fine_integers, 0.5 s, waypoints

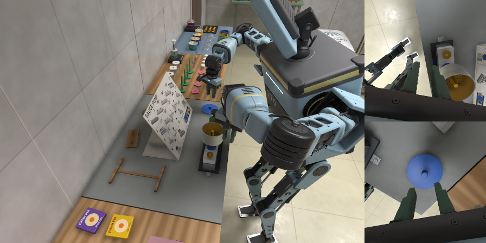R 300 -395 116, 0 -1 -100, 55 -83 1, 35. L 341 118 249, 1 0 -100, 75 -67 0, 22. Base. Camera 582 783 916, -7 -76 -64, -99 11 -3
29990,-39472,11646,29993,9020,5,3461,34132,11829,24920,28655,12823,94,2205,0,0,0

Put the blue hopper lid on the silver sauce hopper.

30233,-39422,7355,30028,8884,29,3461,30779,23408,25947,28713,12862,95,2205,23,0,1
